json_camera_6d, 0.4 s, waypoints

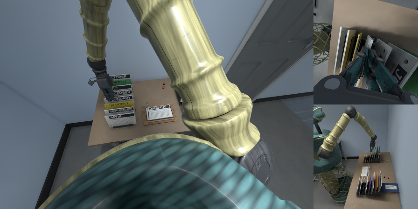R -309 -50 722, 4 76 64, -16 -63 76, 4. Base. Head -30 54. Camera 1477, 0 -59 -81
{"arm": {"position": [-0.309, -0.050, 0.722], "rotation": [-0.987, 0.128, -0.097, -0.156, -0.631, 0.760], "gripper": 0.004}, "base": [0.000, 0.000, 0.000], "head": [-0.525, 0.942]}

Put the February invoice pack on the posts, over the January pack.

{"arm": {"position": [-0.286, -0.122, 0.667], "rotation": [-0.987, 0.131, -0.094, -0.155, -0.617, 0.771], "gripper": 0.000}, "base": [0.000, 0.000, 0.000], "head": [-0.524, 0.942]}
